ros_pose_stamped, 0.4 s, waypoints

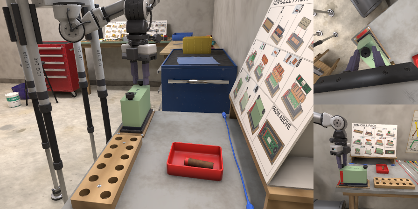R 675 46 125, 1 0 -100, 96 28 1, 33. Camera 1273 -373 327, -72 59 -37, 64 77 -3
pose: {position: {x: 0.6750, y: 0.0458, z: 0.1254}, orientation: {x: 0.599, y: 0.800, z: 0.003, w: 0.002}}
gripper: {position: 0.0332}

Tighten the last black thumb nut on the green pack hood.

pose: {position: {x: 0.6746, y: 0.0463, z: 0.1253}, orientation: {x: 0.600, y: 0.800, z: 0.003, w: 0.002}}
gripper: {position: 0.0212}
